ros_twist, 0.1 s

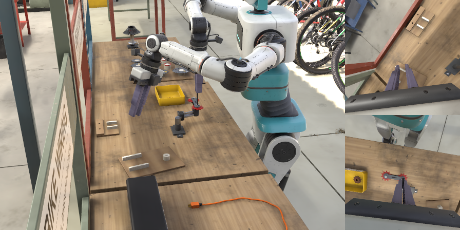R 316 146 154, 0 0 -100, -21 98 0, 4. L 546 382 162, 33 10 -94, -50 -83 -26, 20. Base. Camera 346 1775 799, 4 -91 -42, -100 -4 -2

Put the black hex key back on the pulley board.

right_twist: {linear: {x: 0.001, y: -0.005, z: 0.029}, angular: {x: 0.00, y: 0.00, z: 0.00}}
right_gripper: {position: 0.000}
left_twist: {linear: {x: 0.000, y: 0.000, z: 0.000}, angular: {x: 0.00, y: 0.00, z: 0.00}}
left_gripper: {position: 0.020}
cmd_vel: {linear: {x: 0.000, y: 0.000}, angular: {z: 0.00}}
